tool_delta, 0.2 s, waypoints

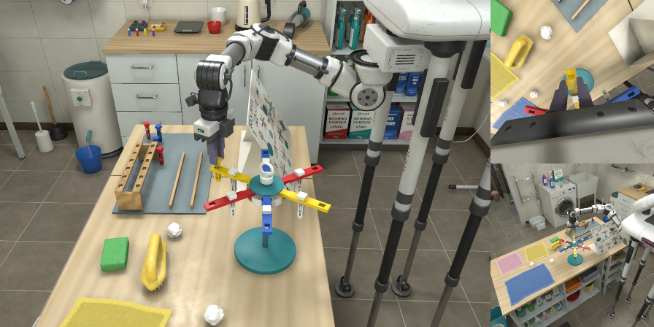R -78 617 928, 1 100 0, 52 0 85, 19. Base. Camera 1741, 0 57 82, 100 1 0

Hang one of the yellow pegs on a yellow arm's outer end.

R500500516500500500481 B500500500
